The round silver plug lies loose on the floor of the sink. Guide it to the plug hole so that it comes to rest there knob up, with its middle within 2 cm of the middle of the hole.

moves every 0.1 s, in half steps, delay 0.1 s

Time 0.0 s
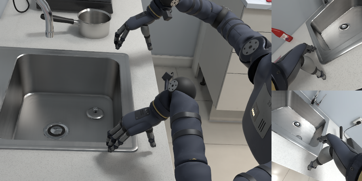C535 R515678570500600500400500493096t515488623i521606624m504606625r487607622l472604602e599663615 L516691457500600500600500507096t515512623i521394624m504394625r487393622l472396602e552665382

hold
Re502492501
Re508480503
Re509478504
Re508482503
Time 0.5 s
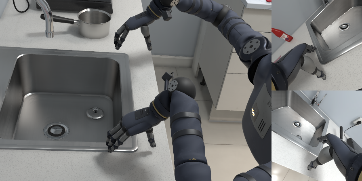C535 R515678570500600500400500493096t515488623i521606624m504606625r487607622l472604602e600661615 L516691457500600500600500507096t515512623i521394624m504394625r487393622l472396602e552665382

Re505486504
hold
Re504488501 Le498500499
hold
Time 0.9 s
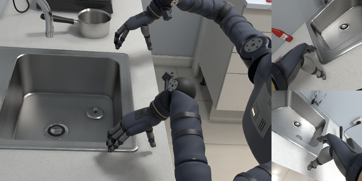C535 R515679570500600500400500493096t515488623i521606624m504606625r487607622l472604602e601658615 L516691457500600500600500507096t515512623i521394624m504394625r487393622l472396602e552665382

hold
Re500496500
hold
Re504490501 Le498500499
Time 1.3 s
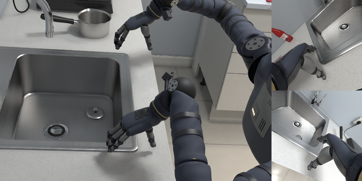C535 R515678570500600500400500493096t515488623i521606624m504606625r487607622l472604602e601657615 L516691457500600500600500507096t515512623i521394624m504394625r487393622l472396602e552665382

hold
hold
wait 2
R500498500 L501498498
R500488500e500488500 L501488498e500488500
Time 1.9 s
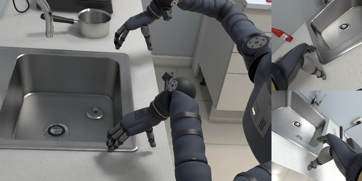C535 R515678570500600500400500493096t515488623i521606624m504606625r487607622l472604602e602655615 L516691457500600500600500507096t515512623i521394624m504394625r487393622l472396602e552665382

R501470498e500472500 L500472500e500472500
R501458498e500460500 L500458500e499460502
R501456498e498458499 L500454500e500456500
R500460500e500458500 L500460500e500458500
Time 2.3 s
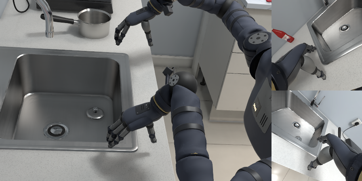C535 R515674570500600500400500493096t515488623i521606624m504606625r487607622l472604602e602650615 L516687457500600500600500507096t515512623i521394624m504394625r487393622l472396602e552659382

R500474500e502468501 L500474500e501472498
hold
hold
hold
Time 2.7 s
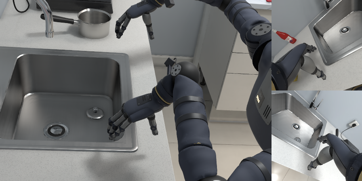C535 R515667570500600500400500493096t515488623i521606624m504606625r487607622l472604602e602644615 L516679457500600500600500507096t515512623i521394624m504394625r487393622l472396602e552653382

hold
R500498500
R492500494500498500500t500506501i500494501m500493500r500493500l500495503
R475506480501494498500t500512501i500488501m500488500r500488500l500491505
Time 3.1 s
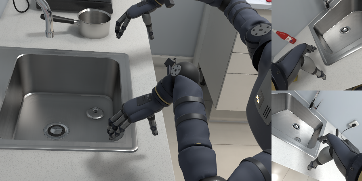C535 R515667570500600500400500493096t515488623i521605624m504606625r487606622l472604602e602644615 L516680457500600500600500507096t515512623i521394624m504394625r487393622l472396602e552653382

R454516464502488494500t500512501i500486501m500488500r500488500l501491504
R435530450504482491500t500512500i500489500m500488500r500488500l501490504
R425544440503476490500t500512500i500489500m500488500r500488500l500492503
R426554439503474490500t500512500i500489500m500488500r500488500l500487502
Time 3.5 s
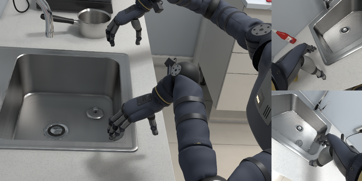C535 R504672561505600502402505482071t515504624i521589626m504590625r488590622l473592608e588652611 L516680457500600500600500507096t515512623i521394624m504394625r487393622l472396602e552653382

R434564444505474489500t500512500i500489500m500488500r500488500l500486501
R444576452505474489500t500502500i500499500m500499500r500495500l500494500
R452586460504474491500t501515498i500493499m500496499r500495500l500497499
R461594469504474491500t500503500i500496500m500495500r500497500
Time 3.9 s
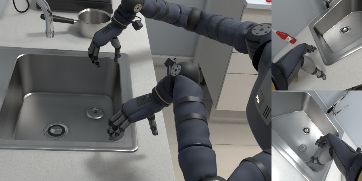C535 R491687550513599507408515463050t515514624i521579626m504580625r488578622l472579610e569661600 L516680457500600500600500507096t515512623i521394624m504394625r487393622l472396602e552653382

R470600476504476491500t500503500m500495500l500498500
R480604483504478491500t500505500i500496500m500499500
R488600489503482492500t500499500i500499500m500499500e490526480
R494582495501488496500
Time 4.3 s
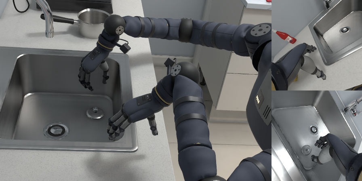C535 R485709545519597513417523449037t515523624i521573625m504575625r488575622l472577609e563669593 L516680457500600500600500507096t515512623i521394624m504394625r487393622l472396602e552653382

R497562498i500502500
R500544497i500501500
R500530500
hold
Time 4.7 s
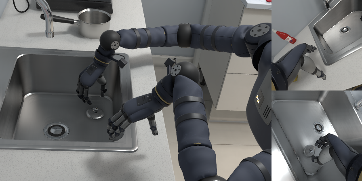C535 R484721545520597513420524446040t515519624i521574625m504574625r488575622l472577609e563673590 L516680457500600500600500507096t515512623i521394624m504394625r487393622l472396602e552653382

hold
hold
hold
R504520501t500502500i500497500m500498500r500497500l500499500
R504540501t500505500i500495500m500495500r500495500l500496500
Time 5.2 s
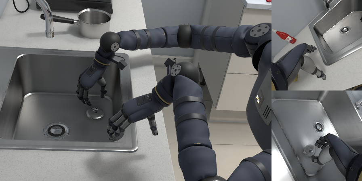C535 R484722545520597513419524446040t515519624i521574625m504574625r488575622l472577609e563673590 L516680457500600500600500507096t515512623i521394624m504394625r487393622l472396602e552653382

R504546501i500495500r500495500
R503538500t500504500m500497500l500496500
R501526498t500507499i500496499
R500516500t500501500i500499500
